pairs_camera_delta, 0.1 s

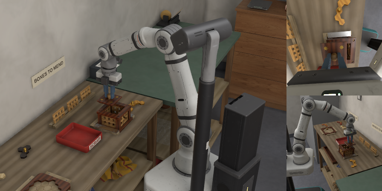R -158 -2 2000, -1 86 52, 90 23 -37, 21. Base. Camera 1167, 1 -86 -51

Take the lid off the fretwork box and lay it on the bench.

position x=-35 y=-17 z=+37 rotation rx=-0.2 ry=-0.1 rz=+0.2 grip=-21 | base forward=+0 left=+0 turn_left=+0.0
